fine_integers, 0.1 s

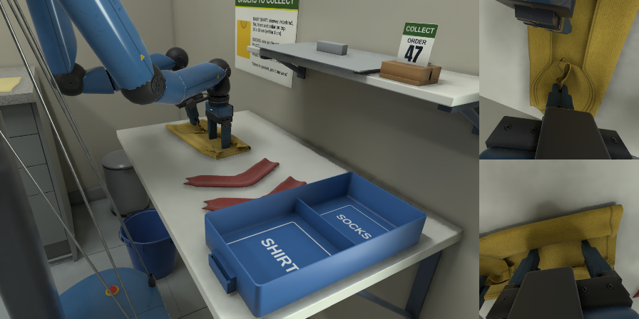R 491 61 834, 0 0 -100, 5 -100 0, 80. L 463 207 859, 23 2 -97, -97 -5 -23, 4. Base. Camera 73 -860 1257, 43 79 -44, 88 -47 1
49098,6146,83440,31401,801,7,7988,46279,20725,85915,-21452,20409,-2319,426,0,0,0

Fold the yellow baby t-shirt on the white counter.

49048,6085,83109,31376,797,-27,7989,45805,20733,85889,-20844,19862,-3248,139,-12,-14,-2
